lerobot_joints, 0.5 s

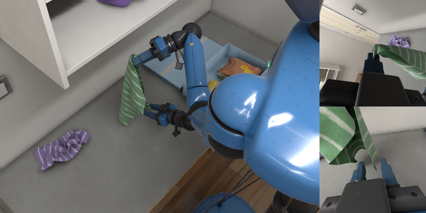R joints -30 -2 73 -77 -24 86, 559 -42 116, 92 7 -38, 8 -100 1, 36. L joints -45 36 76 -74 -109 3, 582 0 434, 50 78 -37, 11 -48 -87, 2. Torso joints 836. Base. Camera -56 647 1333, 39 -48 -79, -76 -64 1
{"right_j1.pos": -30.0, "right_j2.pos": -1.7, "right_j3.pos": 73.2, "right_j4.pos": -77.0, "right_j5.pos": -24.1, "right_j6.pos": 85.7, "right_grip.pos": 38, "left_j1.pos": -45.0, "left_j2.pos": 36.4, "left_j3.pos": 76.1, "left_j4.pos": -73.6, "left_j5.pos": -109.3, "left_j6.pos": 3.1, "left_grip.pos": 2, "t1.pos": 835.9, "forward.pos": 0.0, "left.pos": 0.0, "turn_left.pos": 0.0}

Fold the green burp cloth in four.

{"right_j1.pos": -29.7, "right_j2.pos": -1.1, "right_j3.pos": 72.2, "right_j4.pos": -77.7, "right_j5.pos": -23.8, "right_j6.pos": 86.3, "right_grip.pos": 38, "left_j1.pos": -45.0, "left_j2.pos": 36.4, "left_j3.pos": 76.2, "left_j4.pos": -73.7, "left_j5.pos": -109.3, "left_j6.pos": 3.1, "left_grip.pos": 0, "t1.pos": 835.9, "forward.pos": 0.0, "left.pos": 0.1, "turn_left.pos": 0.0}
